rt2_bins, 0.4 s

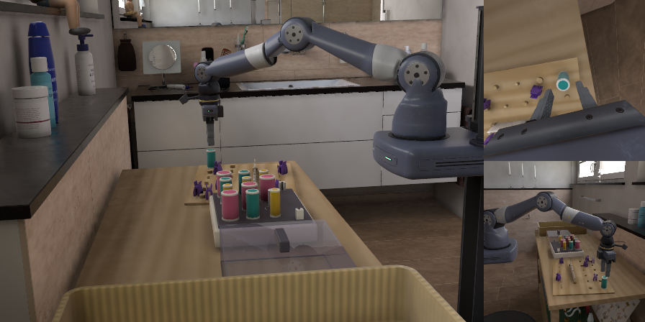R 621 -362 882, 0 0 -100, 0 -100 0, 46. Base. Camera 703 1532 1256, -9 -97 -23, -99 10 -3

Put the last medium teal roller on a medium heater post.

0 128 128 121 128 128 128 147 128 128 128
